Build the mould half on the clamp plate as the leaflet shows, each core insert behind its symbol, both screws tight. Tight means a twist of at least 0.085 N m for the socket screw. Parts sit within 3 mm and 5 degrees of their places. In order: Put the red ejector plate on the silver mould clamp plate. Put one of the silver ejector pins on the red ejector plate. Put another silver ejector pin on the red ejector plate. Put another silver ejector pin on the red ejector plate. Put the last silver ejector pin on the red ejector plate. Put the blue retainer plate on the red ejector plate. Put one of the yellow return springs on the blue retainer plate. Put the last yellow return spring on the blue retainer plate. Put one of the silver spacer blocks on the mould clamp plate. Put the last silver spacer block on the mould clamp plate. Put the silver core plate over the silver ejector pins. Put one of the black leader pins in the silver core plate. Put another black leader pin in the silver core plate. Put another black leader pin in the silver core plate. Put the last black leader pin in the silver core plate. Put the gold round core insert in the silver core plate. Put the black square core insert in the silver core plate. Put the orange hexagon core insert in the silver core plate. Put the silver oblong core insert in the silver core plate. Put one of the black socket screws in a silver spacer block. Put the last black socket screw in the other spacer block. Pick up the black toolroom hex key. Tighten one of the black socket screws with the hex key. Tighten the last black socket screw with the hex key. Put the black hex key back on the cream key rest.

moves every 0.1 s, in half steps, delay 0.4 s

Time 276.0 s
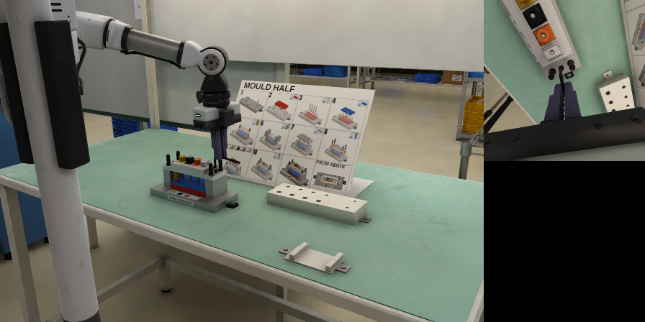C517 R485582517503600499574498567004e396500516

R500504502
R500506500
R500506500
R500506500
hold
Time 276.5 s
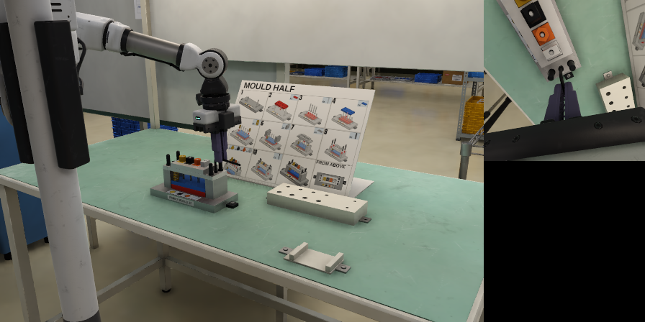C517 R485584517504600500574497567004e396501516

R500502500
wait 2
R496502498500526500500
R490502495500556500500
R484502493500586500500
R480502495500604500500
R478502499500614500500
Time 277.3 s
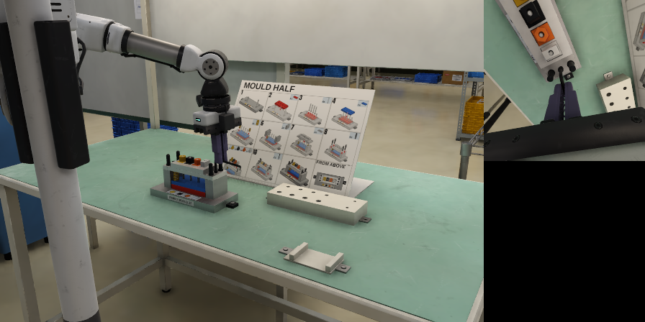C517 R485584517504600500575497566004e396502516

R478502503500618500500
R478502507500618500500
R481502511500618500500
R483502515500618500500
R485502519502618500500
